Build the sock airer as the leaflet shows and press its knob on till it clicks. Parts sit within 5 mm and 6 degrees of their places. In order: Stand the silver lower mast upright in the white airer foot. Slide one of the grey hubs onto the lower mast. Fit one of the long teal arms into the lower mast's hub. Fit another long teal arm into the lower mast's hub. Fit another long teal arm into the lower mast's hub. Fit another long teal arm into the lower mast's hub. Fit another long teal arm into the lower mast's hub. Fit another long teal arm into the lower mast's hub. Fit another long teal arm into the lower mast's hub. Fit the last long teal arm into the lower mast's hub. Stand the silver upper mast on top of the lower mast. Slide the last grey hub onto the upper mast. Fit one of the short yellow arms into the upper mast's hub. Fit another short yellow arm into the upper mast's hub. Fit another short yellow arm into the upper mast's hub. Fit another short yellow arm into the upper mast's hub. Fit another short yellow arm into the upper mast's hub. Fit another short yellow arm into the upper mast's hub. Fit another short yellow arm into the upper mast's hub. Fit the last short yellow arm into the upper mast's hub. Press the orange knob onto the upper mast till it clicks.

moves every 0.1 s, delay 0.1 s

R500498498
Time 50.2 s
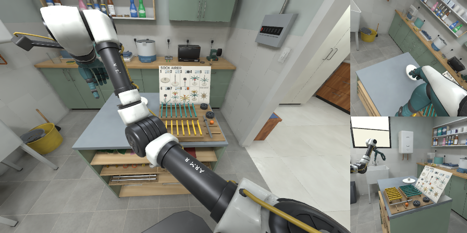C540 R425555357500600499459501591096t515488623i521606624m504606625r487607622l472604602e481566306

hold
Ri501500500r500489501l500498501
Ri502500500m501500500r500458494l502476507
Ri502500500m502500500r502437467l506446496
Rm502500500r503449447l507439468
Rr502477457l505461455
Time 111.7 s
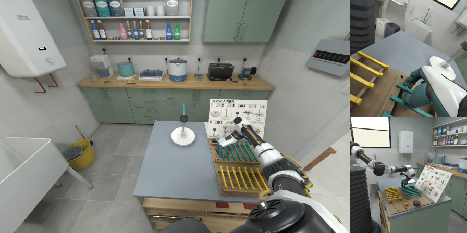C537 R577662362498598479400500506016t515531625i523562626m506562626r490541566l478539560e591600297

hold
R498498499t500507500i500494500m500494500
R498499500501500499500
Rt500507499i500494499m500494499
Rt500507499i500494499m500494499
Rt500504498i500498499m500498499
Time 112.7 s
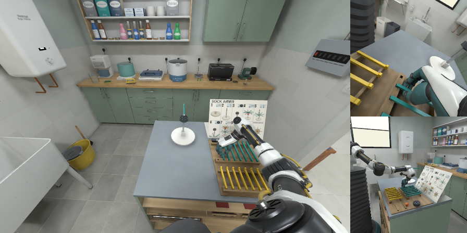C537 R577663362499598480400501506004t515537625i524556626m506556626r490541564l479540558e591601297

R499489498r500500497
R499483498r500500497l500500498
R499478499500501500500r500500497l501501498
R497476503500504500500
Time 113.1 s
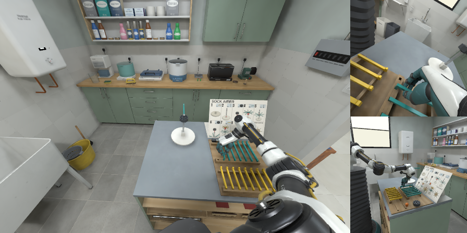C537 R577658362499598480400501507004t515537625i523556625m506556626r490541560l479539555e593599296

R494476509500508499500r500501497l500501498
R487476520500515499500
R480476531501521498500
R473474538501525498500r500501499l500501499
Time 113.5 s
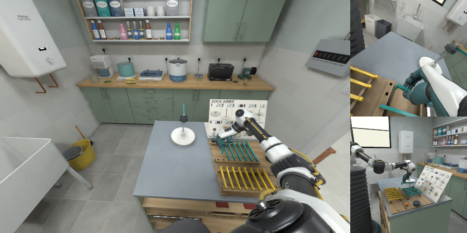C537 R572647371497598480404502527004t515537625i523556625m506556626r490541557l479541552e594595298

R468471542501528498500
R466469543501529498500
R465466542501530498500
R465465540501531499500
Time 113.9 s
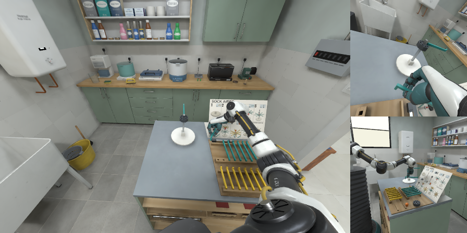C537 R560636387492598482420504560004t515537625i523556625m506556626r490542557l478542552e588598303

R464463537501531499500
R464463531501532499500
R464463526502533500500
R466468520502532500500
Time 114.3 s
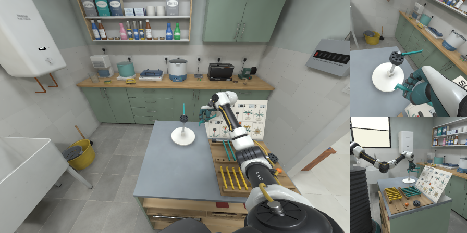C537 R546621402486598488455504589004t515537625i523556625m506556626r490542557l478542552e572601312

R470475515502528500500
R473483511502525500500
R477490508502521500500
R483497506502516499500
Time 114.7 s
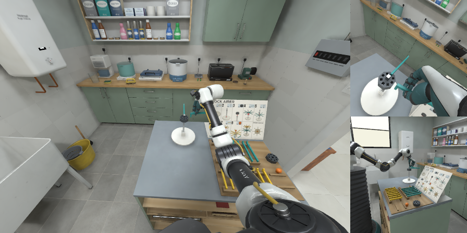C537 R533612410481598498497501600004t515537625i523556625m506556626r490542557l478542552e550605317

R489501503501512499500
R494504500
R498504499
R500503499
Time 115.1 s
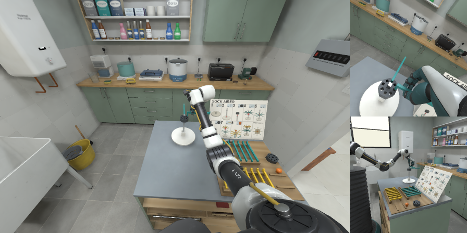C537 R530614412482598501508500600004t515537625i523556625m506556626r490542557l478542552e545606317

hold
R499498498501501500500
hold
hold
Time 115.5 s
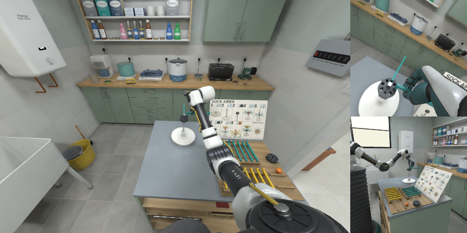C537 R530614412482598502509500600004t515537625i523556625m506556626r490542557l478542552e545607317

hold
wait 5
R499499499499498499500
R499500499498497499500
R499500499
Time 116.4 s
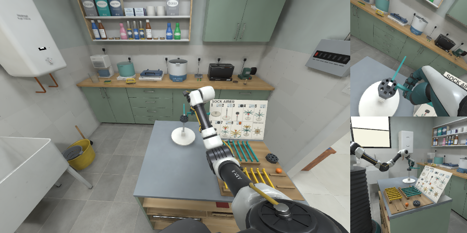C537 R530615412483598501508500600004t515537625i523556625m506556626r490542557l478542552e545607317

R500501499
R500502499
R500504498
R499504498
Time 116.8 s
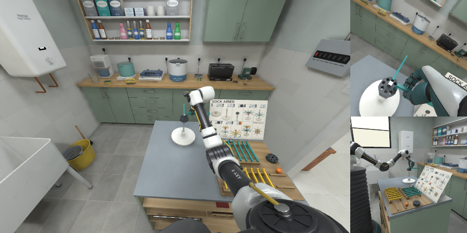C537 R530616412483599500506502600004t515537625i523556625m506556626r490542557l478542552e545606317

R499503498
R499503498
R499504498
R499503498
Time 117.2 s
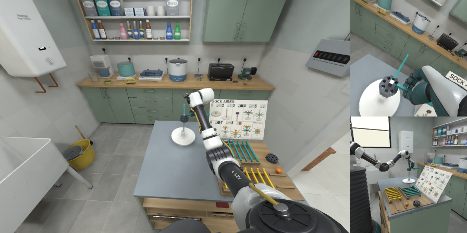C537 R530619412483599500506502600004t515537625i523556625m506556626r490542557l478542552e545608316

R499503498
R499496499
hold
hold
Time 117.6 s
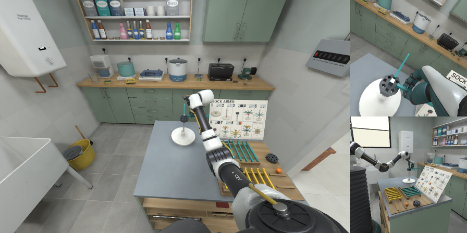C537 R530620412483598500506502600004t515537625i523556625m506556626r490542557l478542552e545608316

R500498498
hold
Rt500509497r499501499
hold
hold
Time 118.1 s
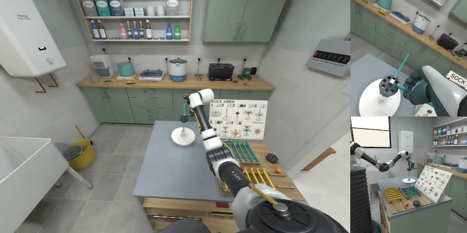C537 R530619412483599500506501600004t515537625i523556625m506556626r490543557l478542552e545608316

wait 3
R499499498500501500500
R499500498499502501500
R499501498499502501500
R500502498
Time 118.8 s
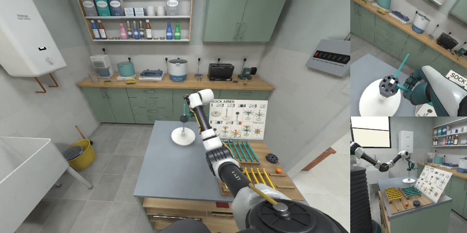C537 R530620412482598499508502600004t515537625i523556625m506556626r490543556l478542552e545608316

R500502498
R499502498
R499501498
hold
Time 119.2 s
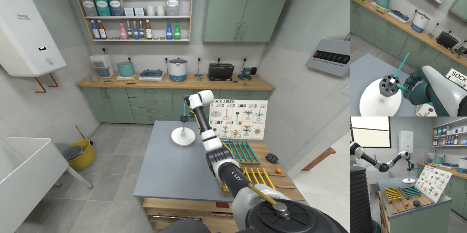C537 R530621412482598499509503600004t515537625i523556625m506556626r490543556l478542552e545608316

hold
R500499498t501507498i499496499
Rt500503499i500499499m500499499
Rt500499500i500501500m500501500
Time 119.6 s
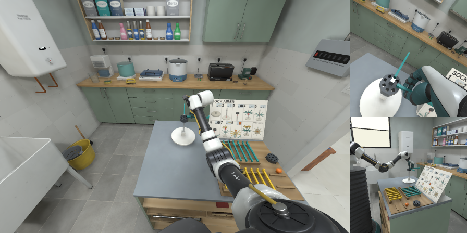C537 R530622412482598499509503600004t515537625i523556626m506556626r490543556l478542552e545609315

R499498499t500497500i500503500m500503500
Rt500495500i500505500m500505500
R499497499t500495500i500506500m500505500r500499504l501498502
R499491498i500503500l500499503
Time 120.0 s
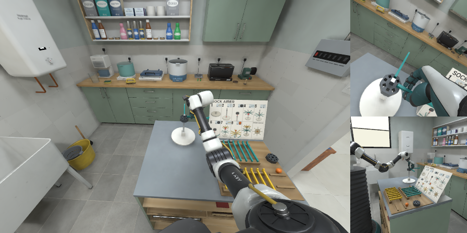C537 R530622412482598499509503600012t515533625i523560625m506560625r490543556l478542552e545609315

R500484498t500499500r501497505l501498504
R505479495500503499500r500498504l500499505
R511477492499507499500r500498504
R522480486497512498500r500500502
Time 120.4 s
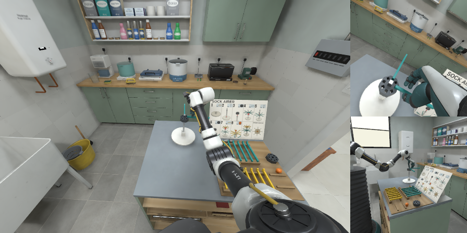C537 R531616411482598499512503599016t515531625i523562625m506563626r490540563l478539557e545607317

R533484481496516497500r500500502l501500502
R540491478495518496500
R542496477495518496500r500500502
R543503477494518496500r500501501
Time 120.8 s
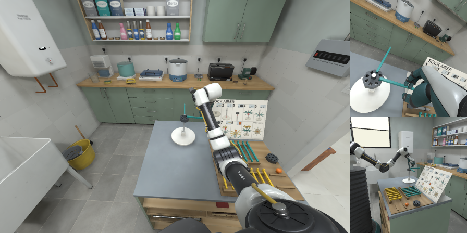C537 R546611403486599497535507593016t515531625i523562625m506563626r490540565l479539559e552607316

R543508478494518495500
R543513480494518495500
R543518481494518495500
R544521481495518495500
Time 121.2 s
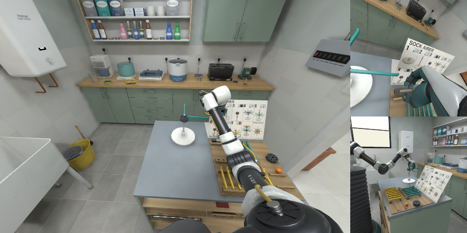C537 R567617393491599491562512578016t515531625i523562625m506563626r490540566l479539560e567608309

R544522482495518495500
R544523482495518495500
R543524481495518495500
R544524479496518495500
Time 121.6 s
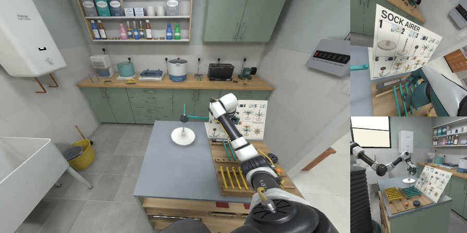C537 R586628385495599486581512557016t515531625i523562625m506563626r490540566l479539560e579607303

R543523479496518495500
R543525478496518495500
R542525477497518495500
R542525475497518495500
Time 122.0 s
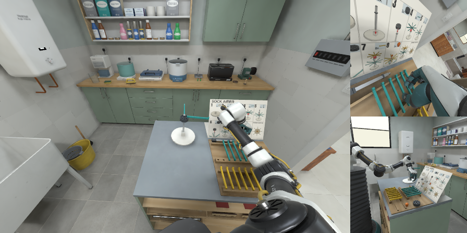C537 R602638377497598482593509536016t515531625i523562625m506563626r490540566l479539560e586605298

R541523474497518495500
R539524473498518495500
R535524474499517495500
R529522476499516496500
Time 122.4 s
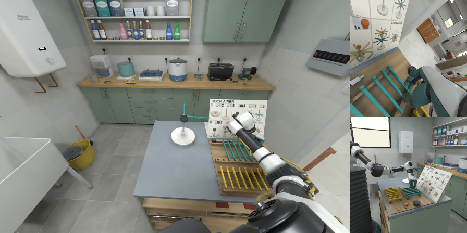C537 R620649366499598479599504510016t515531625i523562625m506563626r490540566l479539560e593603292

R520520480500513497500
R510520488501508498500
R502518495
R499513498
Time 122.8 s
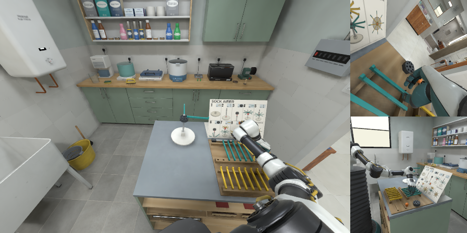C537 R627659360498598479600500494016t515531625i523562625m506563626r490540566l479539560e593604290

R499507499
R499502499
R499499499
hold
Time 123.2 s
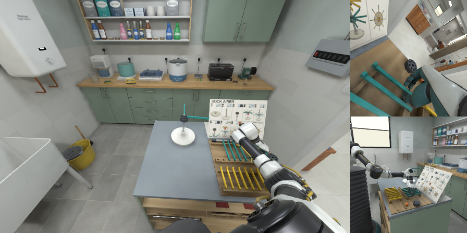C537 R628662360499598479600500494016t515531625i523562625m506563626r490540566l479539560e591606290

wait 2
R498499501500499500500t500506500i500495500m500494500
R497500502499498499500
Rt500507500i500495500m500494500
Rt500506500i500495500m500494500
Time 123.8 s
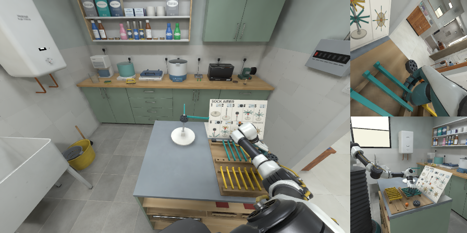C537 R627663360500598478600499496006t515536625i523558625m506558626r490540566l479539560e590607291

Rt500501499i500495500m500499499
Rt501505498i500498499m500497498
R499499499t501510496i499498498m500496497r500500497l500500498
R499498499t501511496
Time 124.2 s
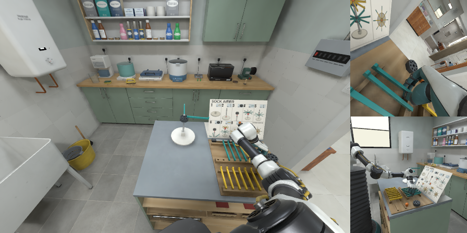C537 R627663361500598478600499496005t515536625i524556626m506557626r490540566l479539560e590607291

R499494499t501510497i499497499r500500497l501500497
R499489499r500500497
R499482499t501508498m500495498r500500497l501500497
R498478499500499500500r500500497
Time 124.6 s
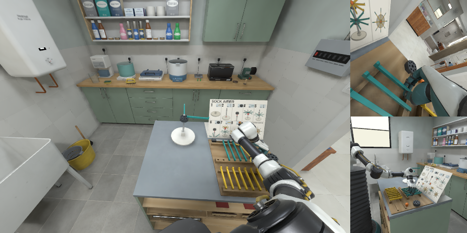C537 R627659360500598479600499496004t515538624i523557626m507557625r490540561l479539556e592606290

R496475501500496500500
R491475506499493501500r500501497l500500498
R481475513498486501500
R469476519498480502500
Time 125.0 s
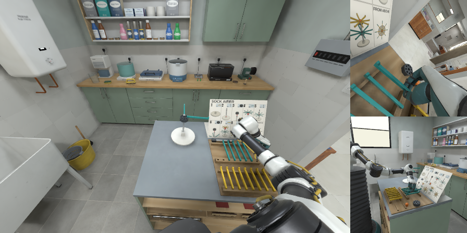C537 R623649364502597478600500508004t515538625i523557626m507557625r490541558l479539553e595601290

R457477522498475503500r499501499l500501499
R450477524499472503500
R447478523500472503500
R446479522501473504500r500501499l500501499
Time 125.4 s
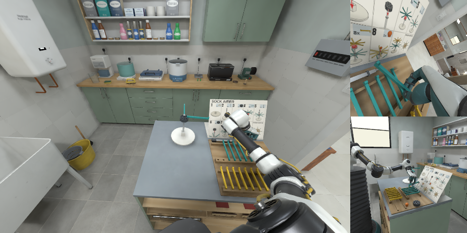C537 R607641372506597477591503541004t515538625i523557626m507556625r490541557l479540552e591604292

R446480520501473504500
R444479519502473504500
R444479517502473504500
R445479516502473504500
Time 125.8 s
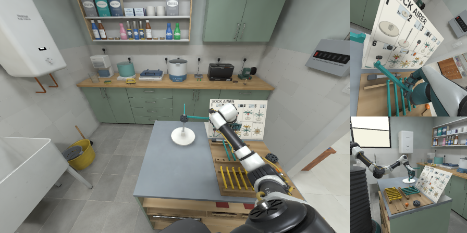C537 R584633382509598482568507573004t515538625i523557626m507556625r490542557l478541552e581610297

R445479515502473504500
R444479514502473503500
R443479513503473503500
R444479512503473503500
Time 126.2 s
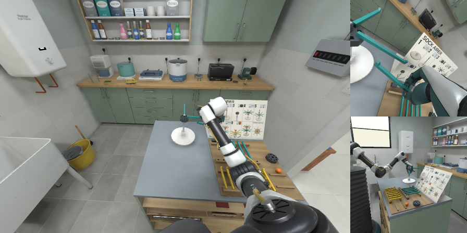C537 R557623390511599490529506596004t515538625i523557626m507556625r490542557l478541552e563615304

R444479512503473503500
R444480512503473503500
R444481511503472502500
R444481511504471501500
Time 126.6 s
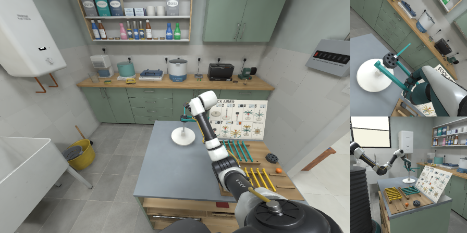C537 R537617395510599497493504600004t515538625i523557626m507556625r490542557l478541552e551615309

R447484510504472501500
R453487509503474500500
R461493508503477500500
R470497507503481500500
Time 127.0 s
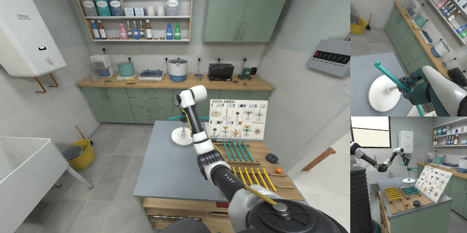C537 R515611401509599506454499589004t515538625i523557626m507556625r490542557l478541552e536611314

R480502506502485500500
R486504504501488499500
R493504502501494500500
R497504499
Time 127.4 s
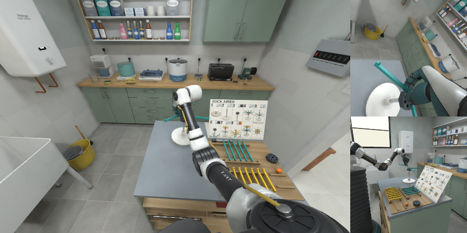C537 R507612404509599510437498577004t515538625i523557626m507556625r490542557l478541552e531608316

hold
hold
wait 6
R500499499500499500500
R501500499501497499500t500509497i500495498m499496499
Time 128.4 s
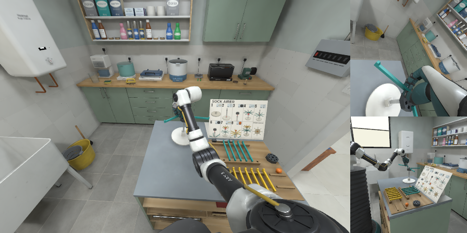C537 R507614404508599510437497577004t515538625i523557626m507556625r490542557l478541552e531609316

R501501498501496499500
R500502498
R499502498
R499503498
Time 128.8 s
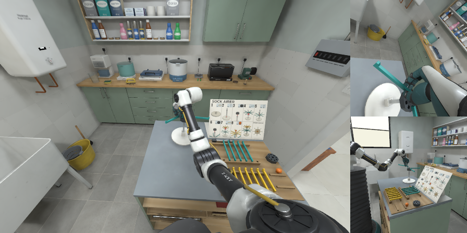C537 R507615404509599511434497575004t515538625i524556625m506557626r490542557l478541552e532609315

R499504498
R499504499
R499504499
R500504498
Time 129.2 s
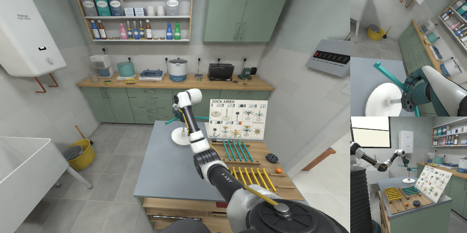C537 R507617404509599511434497575004t515538624i524556625m506557626r490542557l478541552e532610315

R500504498
R500503499
R499503498
R499498498
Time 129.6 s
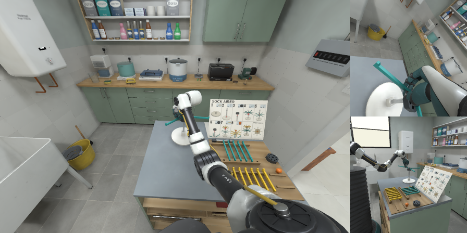C537 R507620404509599511434497575004t515538624i524556625m506557626r490542557l478541552e532611314

hold
hold
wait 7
Rt501508498
hold
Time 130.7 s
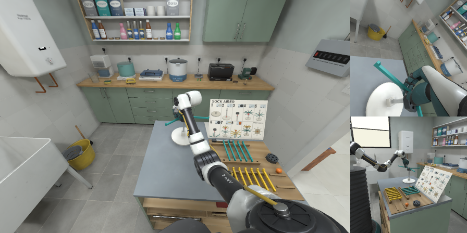C537 R507620404509599511434497575004t515538624i524556625m506557626r490542557l478541552e532611314

R499499498502501500500
R499501498504501500500
R499502497504501499500
R499501498
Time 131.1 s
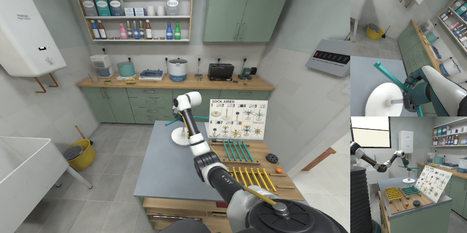C537 R507620404509599514434495575004t515537625i524556625m506557626r490542557l478541552e533612313

R499500499
hold
hold
R499499498i499496499
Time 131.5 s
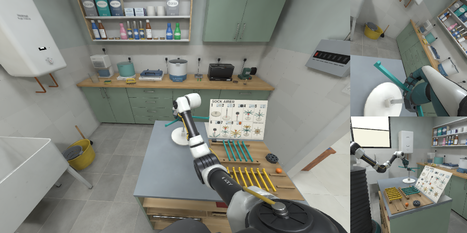C537 R507621404510598515435495576004t515537625i524556625m506557626r490542557l478541552e532613312

R499500498t501504499i499498499m500498499
Rt500499500i500501500m500501500
Rt500497500i500503500m500503500
Rt500495500i500504500m500505500
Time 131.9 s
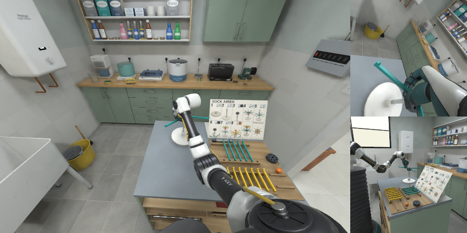C537 R507621404510598515435495576006t515536625i524557625m506557626r490542557l478541552e532614312

R500497498t500494500i500506500m500506500r500499502l500499502
R500492498t500496500i500503500m500504500r500499504l500499504
R500485498500501500500m500501499r500499503l500499503
R504480497499505500500t500500499r500499506l501498503
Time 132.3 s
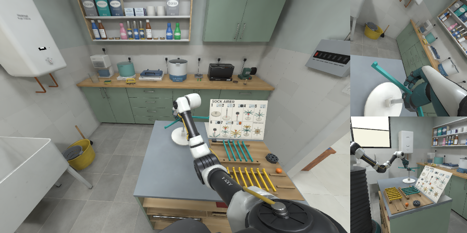C537 R507621404510598515435495576017t515531625i524562625m506563626r490541559l478540554e532613312

R511478495499510500500l501498503
R523482491498517500500r500500504
R534489488496523500500r500500502
R544499486495528499500r500500502l500501501
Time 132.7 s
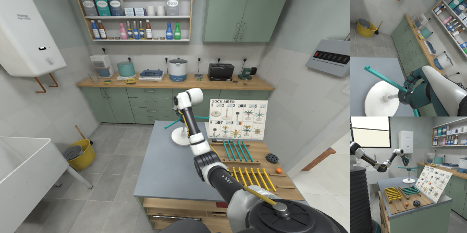C537 R513613402511599512446496584016t515531624i524562625m506562625r490540564l479538558e533612313

R550507486495531498500
R553514487495531497500l500501501
R553517487495530497500
R554519487495530496500
